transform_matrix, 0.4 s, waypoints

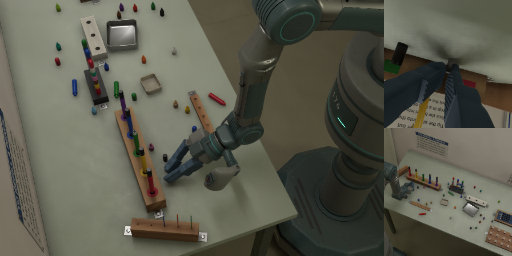R 668 65 23, 83 9 -55, -10 100 1, 5. Base. Camera 755 701 1217, -13 -54 -83, -97 24 -1
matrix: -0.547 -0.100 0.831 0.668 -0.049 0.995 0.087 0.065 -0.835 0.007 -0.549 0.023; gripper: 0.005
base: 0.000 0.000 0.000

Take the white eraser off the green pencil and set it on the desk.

matrix: -0.548 -0.099 0.830 0.668 -0.049 0.995 0.087 0.065 -0.835 0.007 -0.550 0.021; gripper: 0.015
